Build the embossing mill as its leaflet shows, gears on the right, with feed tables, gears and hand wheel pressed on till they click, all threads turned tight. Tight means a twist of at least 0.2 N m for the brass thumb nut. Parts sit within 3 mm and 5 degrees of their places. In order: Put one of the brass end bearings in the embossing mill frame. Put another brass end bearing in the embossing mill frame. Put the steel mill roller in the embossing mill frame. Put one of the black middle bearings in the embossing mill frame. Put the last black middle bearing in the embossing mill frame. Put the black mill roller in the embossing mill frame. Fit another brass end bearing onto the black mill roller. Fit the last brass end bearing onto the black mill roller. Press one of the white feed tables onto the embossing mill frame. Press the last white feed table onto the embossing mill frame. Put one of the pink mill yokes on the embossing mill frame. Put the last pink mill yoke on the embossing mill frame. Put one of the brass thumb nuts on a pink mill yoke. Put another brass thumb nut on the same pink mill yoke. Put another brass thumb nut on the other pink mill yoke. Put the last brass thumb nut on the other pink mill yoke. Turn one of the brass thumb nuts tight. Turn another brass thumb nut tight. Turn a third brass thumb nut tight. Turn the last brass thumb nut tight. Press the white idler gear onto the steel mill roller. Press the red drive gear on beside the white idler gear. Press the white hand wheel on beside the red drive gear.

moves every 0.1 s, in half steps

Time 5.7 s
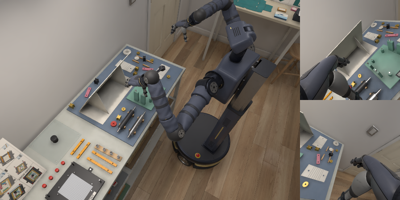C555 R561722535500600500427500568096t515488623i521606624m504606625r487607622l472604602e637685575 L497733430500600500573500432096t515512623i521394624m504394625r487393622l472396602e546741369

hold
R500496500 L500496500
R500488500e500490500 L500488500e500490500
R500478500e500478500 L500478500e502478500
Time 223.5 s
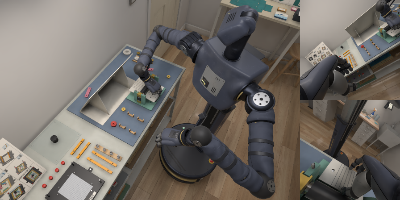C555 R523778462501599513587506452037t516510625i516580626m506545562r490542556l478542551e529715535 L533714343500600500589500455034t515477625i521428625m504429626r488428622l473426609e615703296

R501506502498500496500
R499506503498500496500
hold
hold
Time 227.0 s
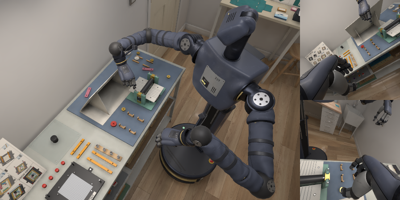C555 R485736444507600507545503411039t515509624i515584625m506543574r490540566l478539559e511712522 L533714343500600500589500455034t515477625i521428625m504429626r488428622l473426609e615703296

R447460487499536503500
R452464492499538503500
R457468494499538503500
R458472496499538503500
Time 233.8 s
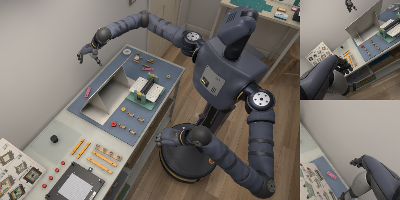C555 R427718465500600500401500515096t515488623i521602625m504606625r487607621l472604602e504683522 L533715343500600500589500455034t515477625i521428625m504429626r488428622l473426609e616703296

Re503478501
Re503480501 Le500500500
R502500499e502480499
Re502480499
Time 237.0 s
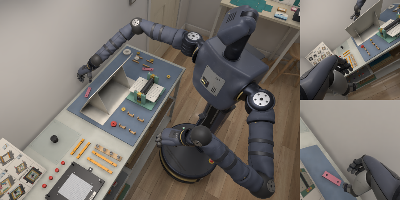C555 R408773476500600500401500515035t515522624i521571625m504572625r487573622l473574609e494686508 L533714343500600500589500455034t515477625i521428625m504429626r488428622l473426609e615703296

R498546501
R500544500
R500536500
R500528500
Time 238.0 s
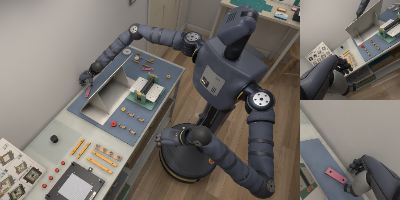C555 R408784476500600500401500516035t515522624i521571625m504572625r487573622l473574609e493692504 L533714343500600500589500455034t515477625i521428625m504429626r488428622l473426609e615703296

hold
hold
R500498500
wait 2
R500512500
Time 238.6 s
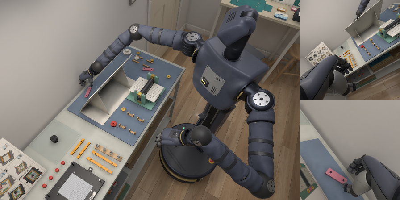C555 R408784476500600500401500515035t515522624i521571625m504572625r487573622l473574609e493692503 L533714343500600500589500455034t515477625i521428625m504429626r488428622l473426609e615703296

R500526500
R502536499500502500500
R502538499
R500534500
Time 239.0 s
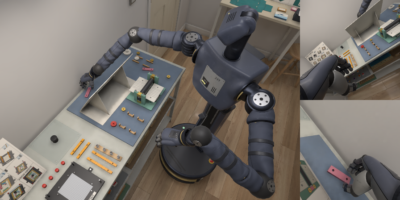C555 R408791476500600500401500516035t515522624i521571625m504572625r487573622l473574609e492696500 L533714343500600500589500455034t515477625i521428625m504429626r488428622l473426609e615703296

R500528500
hold
R500504500
Ri501501500
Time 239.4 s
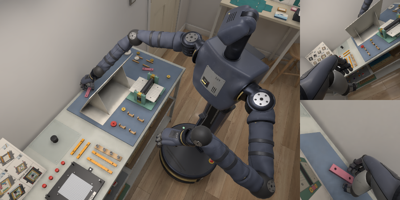C555 R408794476499600500401499516035t515522624i521571625m504572625r487573622l473574609e492698498 L534714343500600500589500455034t515477625i521428625m504429626r488428622l473426609e615703296

hold
Rt500504500i500496500m500496500r500496500l500496500
Ri500495500m500495500r500495500
Ri500495500m500495500r500495500l500495500
Rt500504500i500494500m500495500r500495500l500495500
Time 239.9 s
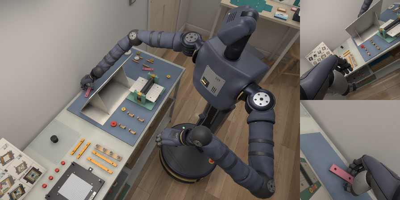C555 R408794476499600500401499516028t515524624i521569626m504567625r487568622l472570609e492698498 L534714343500600500589500455034t515477625i521428625m504429626r488428622l473426609e615703296

Rt500504500i500494500m500495500r500495500l500495500
Rt500504500i500493500m500495500r500495500l500495500
Rt500504500i500492499m500495500r500495500l500494500
Rt500499500i500491499m500499500r500495500l500494500
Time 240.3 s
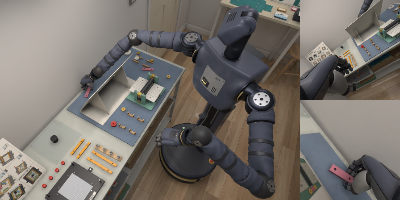C555 R407794476499600500401499516020t515528624i521564626m504562626r487562622l472564609e492698498 L534714343500600500589500455034t515477625i521428625m504429626r488428622l473426609e615703296

Ri500492499r500495500l500494500
Rt500503499i500498499m500498499r500495500
Rt501510498i500496498m500497499
Rt501514497i499495498m500496499
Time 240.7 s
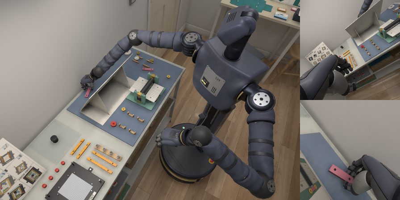C555 R407794476499600500401499516019t515527624i521561626m504561626r487556622l472558609e492698498 L533714343500600500589500455034t515477625i521428625m504429626r488428622l473426609e615703296

R503504501i499494498
Ri499493498m500495498r500499500l500499500
hold
hold
R501488502
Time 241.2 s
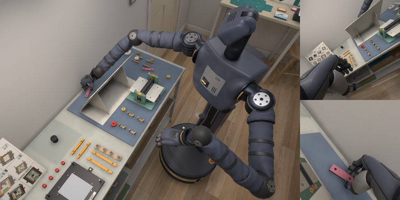C555 R408794476499600500401499516018t515529624i521561626m504561626r487555622l472557609e492698498 L534714343500600500589500455034t515477625i521428625m504429626r488428622l473426609e615703296

R501470502
R498448501
R502434499
R502422499
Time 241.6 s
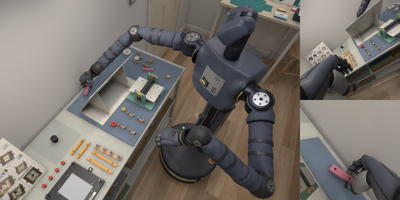C555 R408785476500600500401500516018t515529624i521561626m504561625r487555622l472557609e493693504 L533714343500600500589500455034t515477625i521428625m504429626r488428622l473426609e615703296

R504416498e511458532
R507412497
R514408491
R523404487
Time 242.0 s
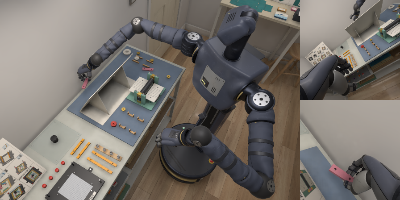C555 R409766475499600500401499516018t515529624i521561626m504561625r487555622l472557609e496685511 L533714343500600500589500455034t515477625i521428625m504429626r488428622l473426609e615703296

R532400483
R537398480
R540398477e523476529
R542398476e521478525
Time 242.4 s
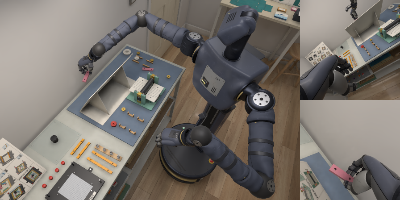C555 R415747472499600500401499516018t515529624i521561626m504561625r487555622l472557609e502680519 L533714343500600500589500455034t515477625i521428625m504429626r488428622l473426609e615703296

R540400477e518478520
R538404477
R536410478
R527430483
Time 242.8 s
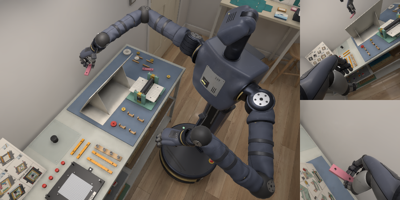C555 R425724466499600500401499516018t515529624i521561626m504561625r487555622l472557609e505676523 L533714343500600500589500455034t515477625i521428625m504429626r488428622l473426609e615703296

R519452489
R510476493
hold
hold
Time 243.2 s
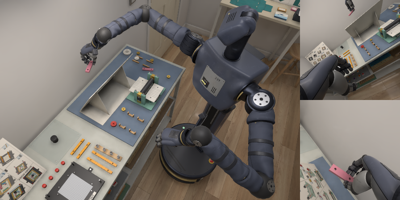C555 R428717465500600500401499516018t515529624i521561626m504561625r487555622l472557609e505675523 L533714343500600500589500455034t515477625i521428625m504429626r488428622l473426609e615703296

Rt500512497
hold
hold
Re498516501
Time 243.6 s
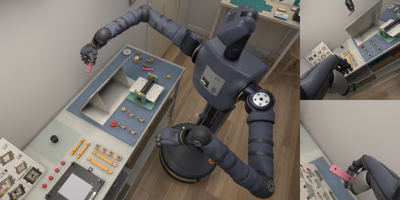C555 R427717465500600500401500516018t515529624i521561626m504561625r487555622l472557609e505675523 L533714343500600500589500455034t515477625i521428625m504429626r488428622l473426609e615703296

Re495526498
Re495526498
Re495524498
hold
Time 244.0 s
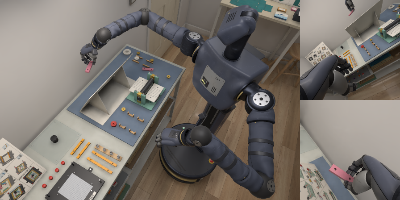C555 R427717465500600500401500516018t515529624i521561626m504561625r487555622l472557609e504680522 L533714343500600500589500455034t515477625i521428625m504429626r488428622l473426609e615703296

Re496520497 Le500502500
R499498498e496526495 Le498502501
Re497526495
Re497524495 Le498504501
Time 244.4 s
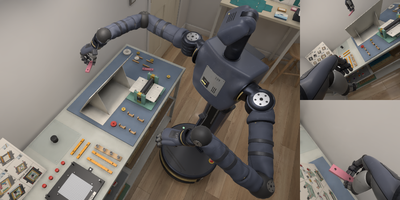C555 R427718465500600500401500516018t515529624i521561626m504561625r487555622l472557609e504685522 L533714343500600500589500455034t515477625i521428625m504429626r488428622l473426609e615703296

Re497526493
Re497526493
Re497528493 Le504494498
Re495530489
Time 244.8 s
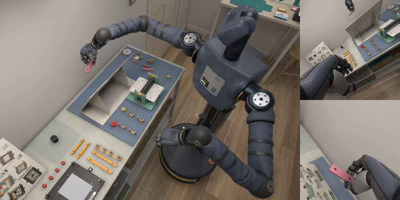C555 R427717465500600500401500516018t515529624i521561626m504561625r487555622l472557609e503691520 L533714343500600500589500455034t515477625i521428625m504429626r488428622l473426609e615703296

Re497534490
Re495538485
Re497542484
Re494544478
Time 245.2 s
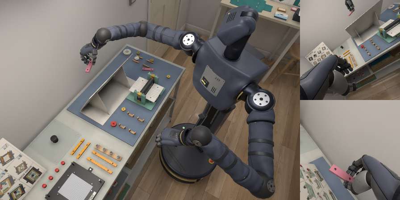C555 R427717465500600500401500516018t515529624i521561626m504561625r487555622l472557609e502698517 L533714343500600500589500455034t515477625i521428625m504429626r488428622l473426609e615703296

Re494546474
Re494548469
Re496554464
Re495544467
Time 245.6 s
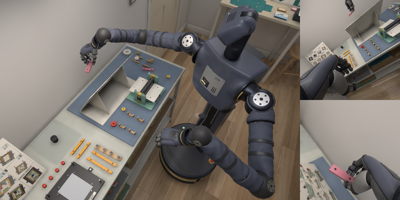C555 R427717465500600500401500516018t515529624i521561626m504561625r487555622l472557609e501709511 L533714343500600500589500455034t515477625i521428625m504429626r488428622l473426609e615703296

hold
hold
hold
R504498500500498500500
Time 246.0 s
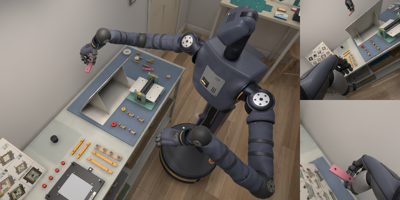C555 R427718465500600500401500516018t515529624i521561626m504561625r487555622l472557609e501711509 L533714343500600500589500455034t515477625i521428625m504429626r488428622l473426609e615703296

R517498499500494500500
R532500493500488500500
R555498489500478500500
R574498487500470500500
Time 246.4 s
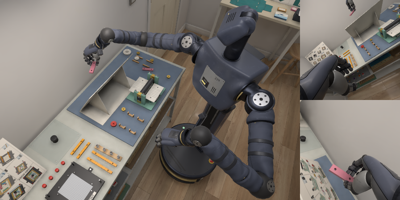C555 R434717463500600500400500507018t515529624i521561626m504561625r487555622l472557609e504712514 L533714343500600500589500455034t515477625i521428625m504429626r488428622l473426609e615703296

R584498486500466500500
R591500485500464500500e541506545
R590502484500462500500e541514536
R588504485499462498500e539524526
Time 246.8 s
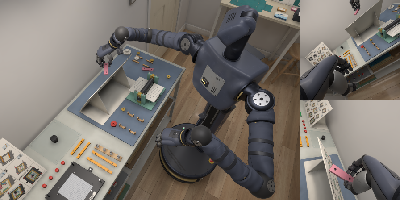C555 R452718460498600500402498481018t515529624i521561626m504561625r487555622l472557609e512713523 L533714343500600500589500455034t515477625i521428625m504429626r488428622l473426609e615703296

R586508485499462498500
R583514484500462500500
R580522486500464500500
R578528487499464498500
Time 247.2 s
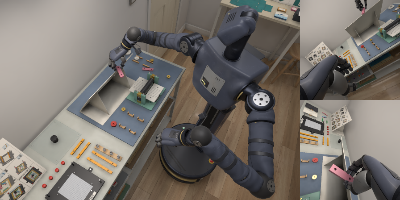C555 R470720457498600499411498455018t515529624i521561626m504561625r487555622l472557609e521722525 L533714343500600500589500455034t515477625i521428625m504429626r488428622l473426609e615703296

R574536487501462497500
R567546488502462499500
R559560489500464500500
R555570489499464498500
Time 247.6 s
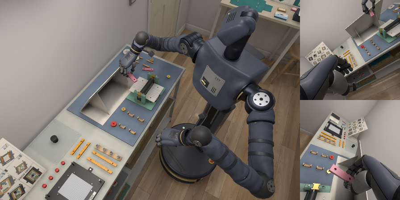C555 R484730455498600499426498433018t515529624i521561626m504561625r487555622l472557609e533733525 L533714343500600500589500455034t515477625i521428625m504429626r488428622l473426609e615703296

R551578491499462498500
R543584493499464498500t499512497i500494498
R529588495500470500500
R513588498500478500500
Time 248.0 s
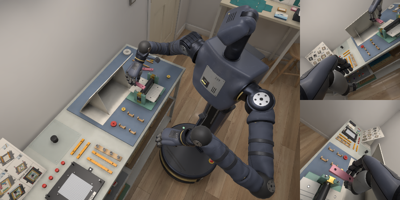C555 R493746453499600498444498417018t514529624i521561626m504561625r487555622l472557609e550742525 L533714343500600500589500455034t515477625i521428625m504429626r488428622l473426609e615703296

R504570500500488500500
R500548500500494500500
R500522500
R500506500
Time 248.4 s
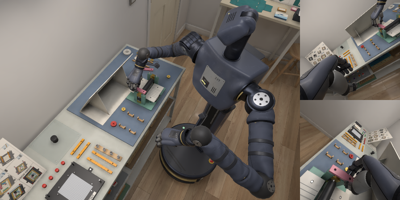C555 R494759453499600499451498413018t514529624i521561626m504562625r487555622l472557609e557743524 L533714343500600500589500455034t515477625i521428625m504429626r488428622l473426609e615703296

hold
hold
R499502498499502498500
R499506498500504496500
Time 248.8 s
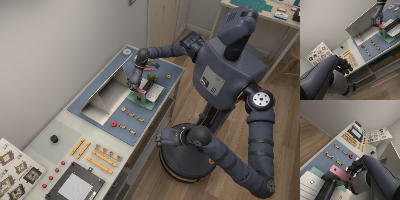C555 R494760453500600498450498413018t514529624i521561626m504562625r487555622l472557609e557744524 L533714343500600500589500455034t515477625i521428625m504429626r488428622l473426609e615703296

R499510498
R500512500
R502516499
R502520499t501512497
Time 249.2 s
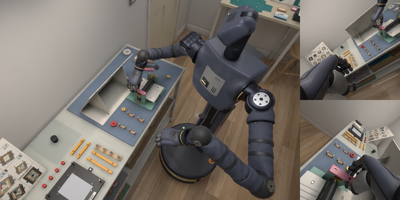C555 R494763452501600499450499414018t514529624i521561626m504562625r487555622l472557609e558744524 L533714343500600500589500455034t515477625i521428625m504429626r488428622l473426609e615703296

R500520500
R500516500
R500508500
hold
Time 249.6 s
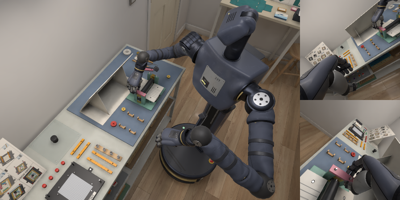C555 R494765453501600499449499414018t514529624i521561626m504561625r487555622l472557609e560745523 L533714343500600500589500455034t515477625i521428625m504429626r488428622l473426609e615703296

hold
Rt501509498i500496499m500496499
Rt500503500i500499500m500499500
Rt500499500i500501500m500501500r500501500l500501500
Rt500498500i500502500m500502500r500503500l500503500
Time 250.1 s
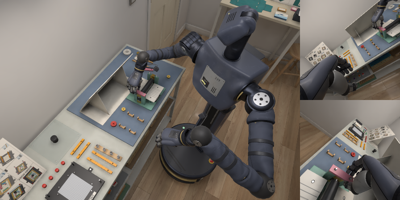C555 R494765453501600499449499414020t514527625i521563626m503563626r487555622l472557609e560745523 L533714343500600500589500455034t515477625i521428625m504429626r488428622l473426609e615703296

Rt500497500i500503500m500503500r500504500l500504500
Rt500496500i500504500m500504500r500505500l500505500
Rt500495500i500508500m500508500r500513500l500511500
Rr500513500
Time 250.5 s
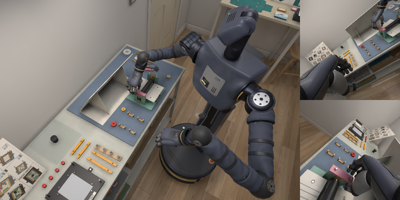C555 R494765453501600499449499414031t514523625i521569626m503569626r487565622l472566610e560745523 L533714343500600500589500455034t515477625i521428625m504429626r488428622l473426609e615703296

Rt501499500l501510500
hold
hold
hold
R500498500
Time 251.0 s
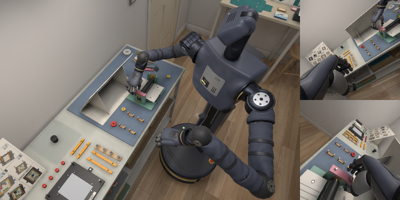C555 R494765453501600499449499414034t515522625i521572626m503572626r487571622l473574610e560745523 L533714343500600500589500455034t515477625i521428625m504429626r488428622l473426609e615703296

R500486500
R500468500e484498499
R500448500e471494500
R500436500
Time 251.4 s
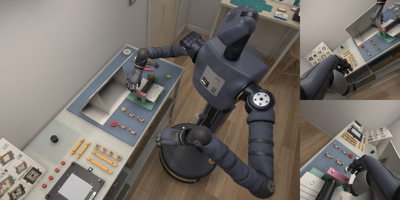C555 R494757453501600498449499414034t515522625i521572626m503572626r487572622l473574609e556744523 L533714343500600500589500455034t515477625i521428625m504429626r488428622l473426609e615703296

R500444500
R500460500
R500480500
R500492500
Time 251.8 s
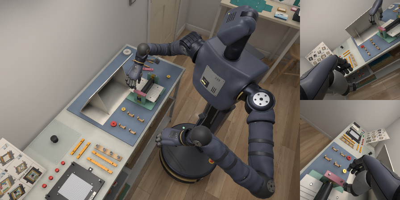C555 R494750453501600499449499414034t515522625i521572626m503572626r487572622l473574609e551742525 L533714343500600500589500455034t515477625i521428625m504429626r488428622l473426609e615703296

hold
hold
hold
B500500494
B500500485
